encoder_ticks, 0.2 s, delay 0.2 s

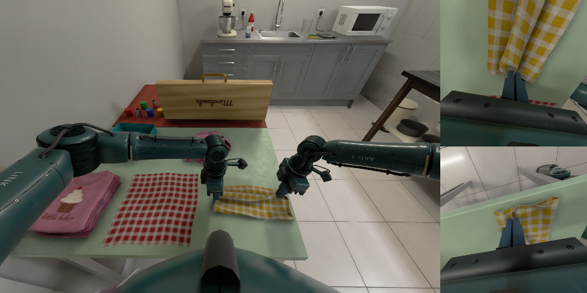R joints 81 50 -107 98 -89 61 -43, 433 -210 824, -7 20 -98, -100 1 7, 2. L joints 77 14 -103 85 84 -75 -18, 426 13 823, -9 0 -100, -100 1 9, 2. Torso joints 416. Base. Head 0 43. Camera 112 0 1349, 73 0 -68, 0 -100 0
2964,2613,825,3164,1039,2738,1561,2,2926,2205,881,3013,3001,1196,1842,2,416,0,0,2048,2047,2538

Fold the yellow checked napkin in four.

2965,2610,828,3157,1043,2741,1556,26,2930,2208,878,3023,2985,1202,1854,27,416,0,0,2048,2047,2538
